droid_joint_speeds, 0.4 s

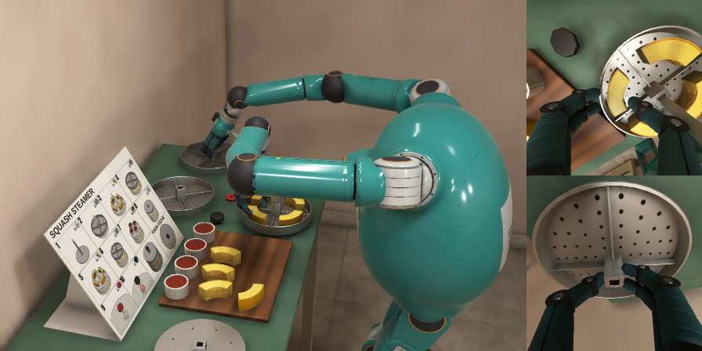R joints 81 43 -73 49 72 -59 -51, 712 -290 43, 44 -7 -89, 19 98 1, 20, tips 0 -19 145, 12 18 146, -12 18 146. L joints 91 35 -77 95 -93 84 -47, 437 16 71, 0 -1 -100, -57 -82 0, 38, tips 0 28 146, 12 -27 147, -12 -27 147. Torso joints 482. Base. Camera -160 1551 1097, 31 -82 -49, -93 -36 2

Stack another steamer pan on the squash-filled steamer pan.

[0.00, 0.00, 0.00, 0.00, 0.00, 0.00, 0.00, 0.96, 0.000, 0.000, 0.000, 0.000, 0.000, 0.000, 0.000, 0.000, 0.000, 0.09, 0.07, 0.08, 0.01, 0.11, 0.10, -0.04, 0.64, 0.000, 0.000, 0.000, 0.000, 0.000, 0.000, 0.000, 0.000, 0.000, 0.000, 0.000, 0.000, 0.000]
